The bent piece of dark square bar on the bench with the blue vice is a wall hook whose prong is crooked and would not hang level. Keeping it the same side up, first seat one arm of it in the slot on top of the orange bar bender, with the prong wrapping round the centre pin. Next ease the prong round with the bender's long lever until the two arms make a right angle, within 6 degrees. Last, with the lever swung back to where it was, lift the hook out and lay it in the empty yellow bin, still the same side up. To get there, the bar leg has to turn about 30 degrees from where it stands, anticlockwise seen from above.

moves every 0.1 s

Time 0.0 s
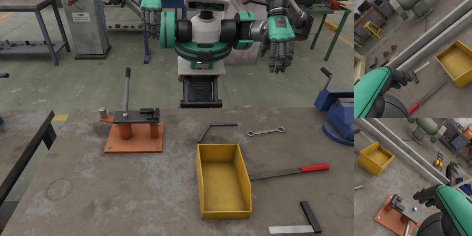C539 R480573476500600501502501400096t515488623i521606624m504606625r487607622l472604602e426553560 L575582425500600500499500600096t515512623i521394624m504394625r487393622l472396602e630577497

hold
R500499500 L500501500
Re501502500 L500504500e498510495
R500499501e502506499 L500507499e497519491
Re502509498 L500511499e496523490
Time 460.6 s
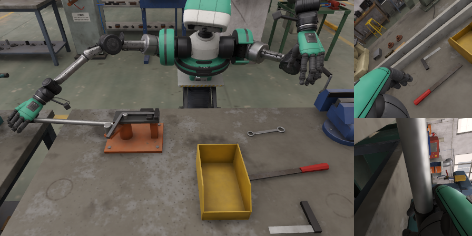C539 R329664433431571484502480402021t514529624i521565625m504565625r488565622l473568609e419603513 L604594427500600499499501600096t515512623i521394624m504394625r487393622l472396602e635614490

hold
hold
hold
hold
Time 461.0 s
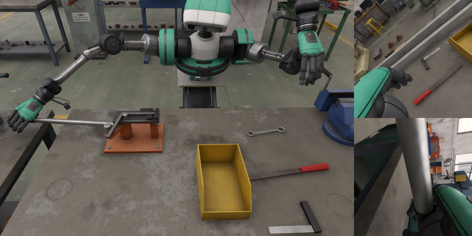C539 R329665433431571484501480402021t514529624i521565625m504565625r488565622l473568609e420602513 L604594427500600499499501600096t515512623i521394624m504394625r487393622l472396602e635614490

hold
hold
hold
hold
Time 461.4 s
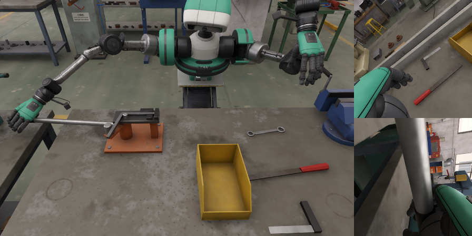C539 R329665433432571485501480402020t514529624i521565625m504565625r488565622l473568609e420602513 L604594427500600499499501600096t515512623i521394624m504394625r487393622l472396602e635614490

hold
hold
hold
hold
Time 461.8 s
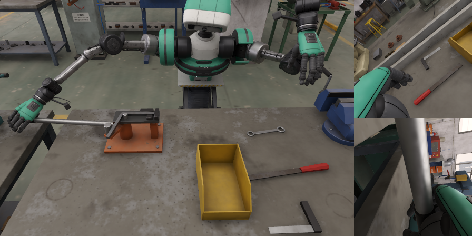C539 R329665433432572485501480402020t514529624i521565625m504565625r488565622l473568609e420602513 L604594427500600499499501600096t515512623i521394624m504394625r487393622l472396602e635614490

hold
hold
hold
Rt504511498
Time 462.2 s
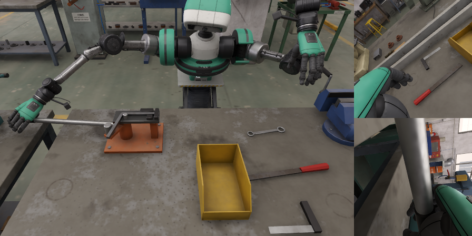C539 R329665433432572485501480402020t514529624i521565625m504565625r488565622l473568609e420602512 L604594427500600499499501600096t515512623i521394624m504394625r487393622l472396602e635614490

hold
hold
Rt504510499
hold
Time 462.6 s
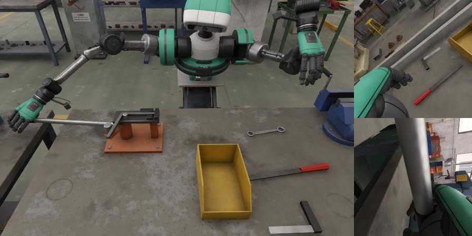C539 R329665433432572485501480402020t514530624i521565625m504565625r488565622l473568609e420602512 L604594427500600499499501600096t515512623i521394624m504394625r487393622l472396602e635614490

hold
hold
hold
hold
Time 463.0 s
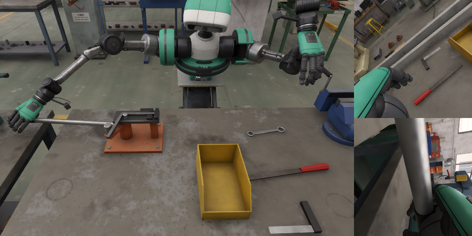C539 R329665433432572485501480402021t513529624i521565625m504565625r488565622l473568609e420602513 L604594427500600499499501600096t515512623i521394624m504394625r487393622l472396602e635614490

hold
hold
hold
hold
